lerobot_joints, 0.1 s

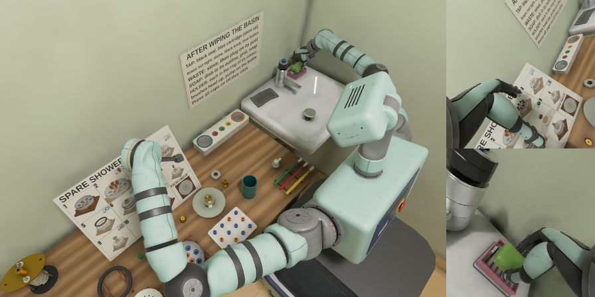R joints 68 74 -44 53 107 -67 9, 654 -536 124, 0 0 -100, 100 0 0, 37, tips 13 9 105, 17 59 105, 3 59 105. L joints 73 99 -33 99 130 -90 32, 520 381 314, 0 0 -100, -94 34 0, 81, tips 13 10 103, 18 -89 104, 3 -90 105. Torso joints 166. Base. Camera 50 517 968, 46 -39 -80, -69 -73 -4
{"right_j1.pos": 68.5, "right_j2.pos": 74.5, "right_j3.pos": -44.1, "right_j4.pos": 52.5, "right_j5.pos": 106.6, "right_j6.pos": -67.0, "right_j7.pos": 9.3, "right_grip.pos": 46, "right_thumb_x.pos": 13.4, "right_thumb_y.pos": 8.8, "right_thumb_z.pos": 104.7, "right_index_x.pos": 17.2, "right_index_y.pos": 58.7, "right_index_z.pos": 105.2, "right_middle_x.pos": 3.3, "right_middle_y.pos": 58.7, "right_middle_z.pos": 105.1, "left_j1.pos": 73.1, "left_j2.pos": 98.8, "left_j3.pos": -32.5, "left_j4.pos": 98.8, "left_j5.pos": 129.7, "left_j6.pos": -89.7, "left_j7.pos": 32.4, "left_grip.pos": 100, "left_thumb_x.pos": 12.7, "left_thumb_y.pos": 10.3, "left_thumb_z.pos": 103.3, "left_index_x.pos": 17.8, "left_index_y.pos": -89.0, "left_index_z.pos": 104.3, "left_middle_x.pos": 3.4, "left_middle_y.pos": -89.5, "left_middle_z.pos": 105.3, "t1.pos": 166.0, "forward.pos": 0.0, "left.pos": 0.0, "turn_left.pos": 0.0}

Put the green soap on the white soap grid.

{"right_j1.pos": 67.0, "right_j2.pos": 73.8, "right_j3.pos": -43.9, "right_j4.pos": 52.4, "right_j5.pos": 105.9, "right_j6.pos": -64.5, "right_j7.pos": 8.3, "right_grip.pos": 28, "right_thumb_x.pos": 14.1, "right_thumb_y.pos": 22.0, "right_thumb_z.pos": 103.6, "right_index_x.pos": 17.0, "right_index_y.pos": 50.6, "right_index_z.pos": 103.3, "right_middle_x.pos": 3.7, "right_middle_y.pos": 54.1, "right_middle_z.pos": 104.2, "left_j1.pos": 73.0, "left_j2.pos": 98.9, "left_j3.pos": -32.5, "left_j4.pos": 98.8, "left_j5.pos": 129.7, "left_j6.pos": -89.6, "left_j7.pos": 32.4, "left_grip.pos": 100, "left_thumb_x.pos": 12.7, "left_thumb_y.pos": 10.3, "left_thumb_z.pos": 103.3, "left_index_x.pos": 17.8, "left_index_y.pos": -89.0, "left_index_z.pos": 104.3, "left_middle_x.pos": 3.4, "left_middle_y.pos": -89.5, "left_middle_z.pos": 105.2, "t1.pos": 166.0, "forward.pos": 0.1, "left.pos": -0.2, "turn_left.pos": 0.0}
